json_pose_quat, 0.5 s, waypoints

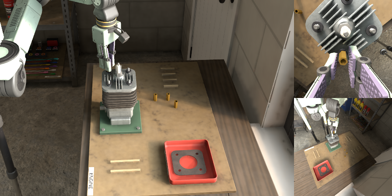R 558 73 237, -1 -1 -100, -66 -75 1, 19. Base. Camera 593 -1036 1005, 7 76 -64, 100 -7 2
{"arm": {"position": [0.558, 0.073, 0.237], "rotation": [0.005, 0.936, -0.352, -0.001], "gripper": 0.019}, "base": [0.000, 0.000, 0.000]}

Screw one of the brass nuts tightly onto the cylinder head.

{"arm": {"rotation": [0.003, 0.977, 0.212, -0.002]}}
